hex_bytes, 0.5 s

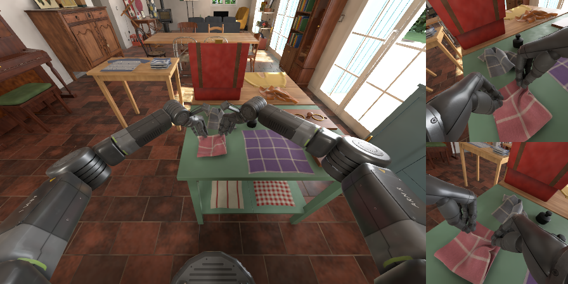R 42 460 515, -35 93 -14, -21 7 98, 0, tips 16 46 125, 21 56 127, 4 51 127, -12 47 122, -28 49 109. L -37 465 509, 37 93 -9, -6 -7 -100, 0, tips 14 -40 125, 21 -50 125, 4 -50 126, -13 -47 122, -28 -49 110. Base. Head 0 40. Camera 528, 0 71 70, 100 0 0

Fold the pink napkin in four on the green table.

7579A190F913828839FFF8008008008008008008008008008008008008008008007626678FE70182377EFFF800800800800800800800800800800800800800800800800800800800800
